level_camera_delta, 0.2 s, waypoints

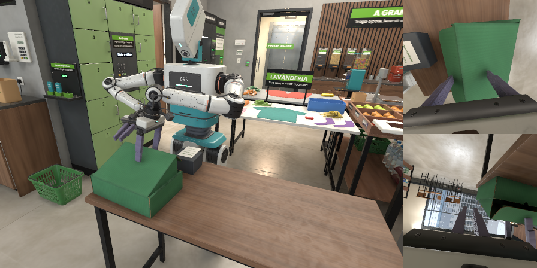R -396 413 983, -30 28 -91, 95 3 -30, 20. L -217 410 814, -19 98 4, -40 -4 -92, 102. Base. Camera 558, 1 36 93, 100 -2 0

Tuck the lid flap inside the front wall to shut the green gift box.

R516492491508492512512 L499501499500500500499 B500500500
